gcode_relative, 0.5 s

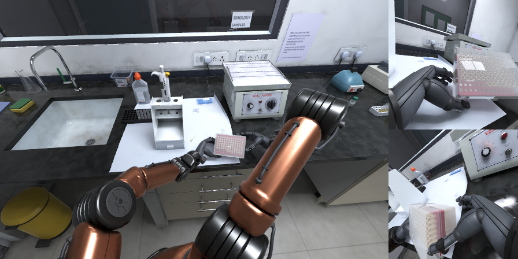R 188 -560 58, 64 72 -27, 67 -69 -27, 81, tips 16 -21 97, 18 99 98, 4 100 100, -10 100 97. L 260 -494 23, -58 -71 -40, -69 69 -23, 60, tips 13 -3 104, 18 -75 105, 4 -75 105, -11 -76 102. Camera 33 -63 613, 46 -54 -70, -76 -65 0

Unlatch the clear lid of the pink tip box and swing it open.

T1 M100 (thumb) 0.6 -0.3 0.0
T2 G91 G1 X0.0 Y0.0 Z0.0 A0.0 B0.0 C0.0 S58.4
T2 M100 (index) 0.7 -1.2 -0.3
